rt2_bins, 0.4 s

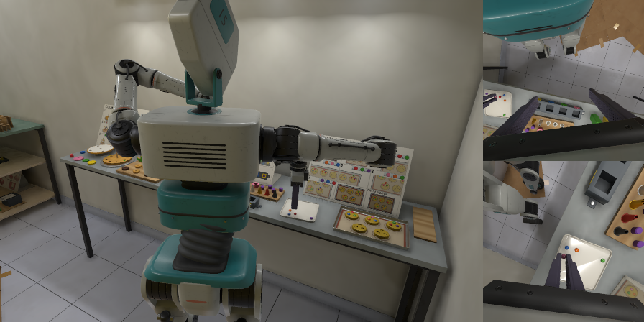R 323 -308 60, 1 0 -100, 100 -6 1, 11. L 300 41 244, 0 0 -100, 0 100 0, 128. Base. Camera -758 -194 688, 92 9 -38, 10 -99 1

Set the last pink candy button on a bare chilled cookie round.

0 108 56 134 128 128 128 236 128 128 128 128 128 128 0 128 128 128
